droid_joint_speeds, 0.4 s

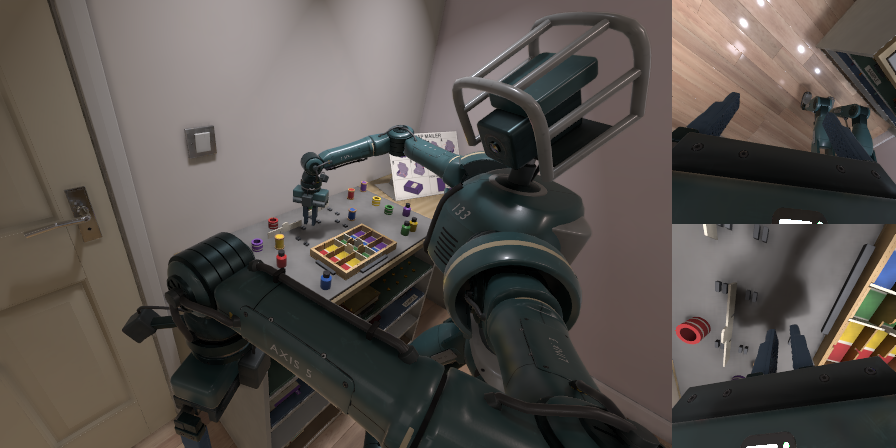R joints 99 43 -112 81 -81 76 -55, 534 -274 81, -1 0 -100, -100 -2 1, 17. L joints -8 108 17 103 109 -93 17, 375 450 246, 0 0 -100, 0 -100 0, 110. Torso joints 356. Base. Camera 221 643 650, 20 -84 -51, -96 -28 8

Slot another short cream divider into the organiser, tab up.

[-0.13, -0.38, 0.07, -0.79, 0.14, 0.08, 0.32, 0.84, 0.00, 0.00, 0.00, 0.00, 0.00, 0.00, 0.00, 0.00, 0.000, 0.000, 0.000, 0.000]
